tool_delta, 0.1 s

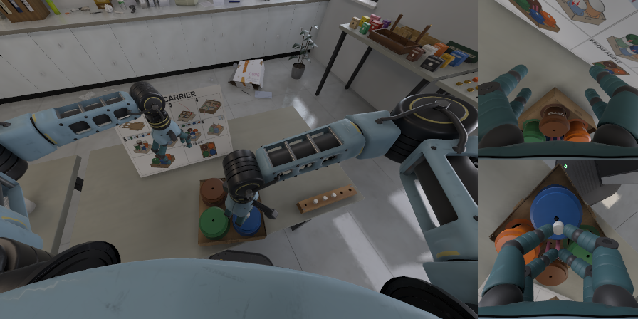R 7 486 145, 0 100 -1, -54 0 -84, 10, tips 19 -13 131, 19 13 131, -19 7 129, -19 -7 129. L -236 486 365, 0 100 0, 63 0 77, 79, tips 19 48 131, 19 -47 131, -19 -48 131, -19 48 131. Base. Head 6 56. Camera 638, 0 83 55, 100 0 0

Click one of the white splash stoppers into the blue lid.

R500500500500500500490t500505498i500492497m500499499r500501499 L500500500500500500499t500500500i500499500m500499500r500500500 B500500500
